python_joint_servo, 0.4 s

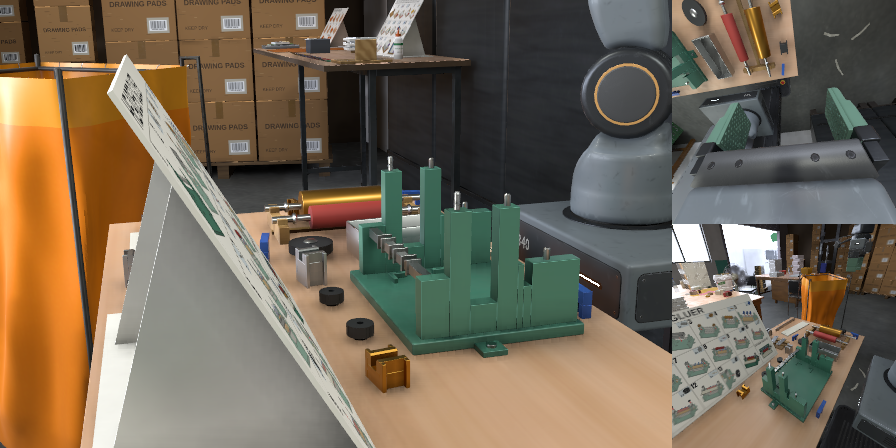R joints 40 6 85 0 89 -40, 369 -260 343, 0 0 -100, 0 -100 0, 94. Torso joints 428. Base. Camera 675 927 297, -22 -94 -25, -97 23 -3
arm.servo_j([0.699, 0.098, 1.489, -0.001, 1.555, -0.699])
arm.gripper.move(0.094)
torso.move(0.428)
base.move(0.000, 0.000, 0.000)

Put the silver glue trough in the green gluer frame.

arm.servo_j([0.544, -0.007, 1.818, -0.003, 1.331, -0.552])
arm.gripper.move(0.036)
